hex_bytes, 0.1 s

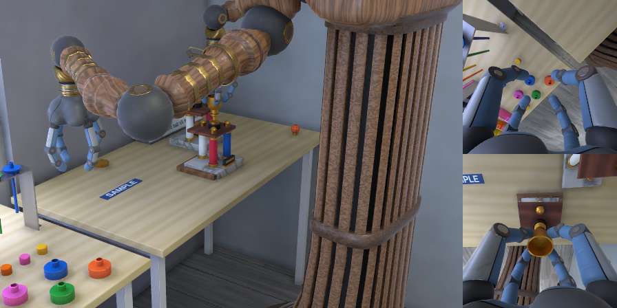R -49 609 2049, 0 100 0, 98 0 21, 47, tips 0 -32 178, 33 0 178, 0 34 178, -33 1 178. L -391 605 1456, 0 100 0, 64 0 77, 69, tips 0 45 179, 44 0 179, 0 -44 179, -44 0 179. Base. Camera 874, 1 37 93, 100 -2 0

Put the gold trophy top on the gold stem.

8008008057F67FF800D6880080080080080D8008038017F2800800800800800800800800800A4B800800800800800800800800800800800800800800800
